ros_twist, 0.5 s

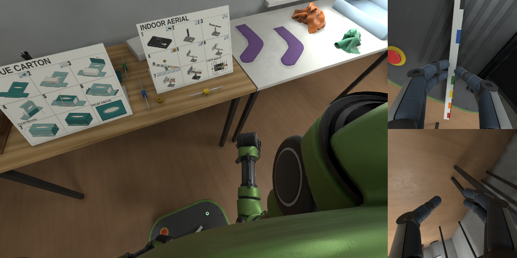R 344 -414 548, 41 -18 -89, 88 33 34, 42, tips 0 -30 145, 12 29 147, -12 29 147. L 28 78 303, 0 0 -100, -91 -43 0, 8, tips 0 12 144, 12 -13 146, -12 -13 146. Base. Camera 93 -25 1432, 47 -18 -86, -36 -93 0

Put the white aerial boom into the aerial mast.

right_twist: {linear: {x: -0.001, y: 0.000, z: 0.092}, angular: {x: 0.00, y: 0.00, z: 0.00}}
right_gripper: {position: 0.042}
right_thumb: {thumb_x: 0.000, thumb_y: 0.000, thumb_z: 0.000}
right_index: {index_x: 0.000, index_y: 0.000, index_z: 0.000}
right_middle: {middle_x: 0.000, middle_y: 0.000, middle_z: 0.000}
left_twist: {linear: {x: 0.001, y: 0.000, z: 0.092}, angular: {x: 0.00, y: 0.00, z: 0.00}}
left_gripper: {position: 0.000}
left_thumb: {thumb_x: 0.000, thumb_y: 0.000, thumb_z: 0.000}
left_index: {index_x: 0.000, index_y: 0.000, index_z: 0.000}
left_middle: {middle_x: 0.000, middle_y: 0.000, middle_z: 0.000}
cmd_vel: {linear: {x: 0.000, y: 0.000}, angular: {z: 0.000}}
